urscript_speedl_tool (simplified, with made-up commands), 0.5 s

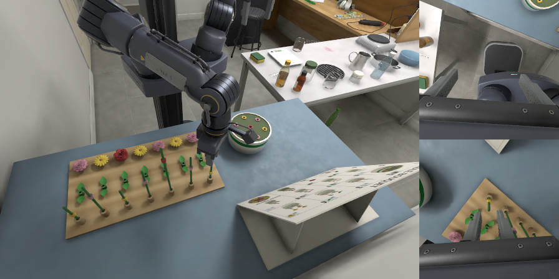R 35 482 338, 0 100 0, -41 0 -91, 26. L 192 280 840, 0 100 0, -81 0 -59, 110. Camera 632, 4 76 64, 100 -6 0

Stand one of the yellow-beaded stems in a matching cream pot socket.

right: speedl(in_tool([0.002, 0.000, 0.088, 0.00, 0.00, 0.00]), a=5)
right: rq_move(194)
left: speedl(in_tool([0.000, 0.000, 0.000, 0.00, 0.00, 0.00]), a=5)
left: rq_move(0)
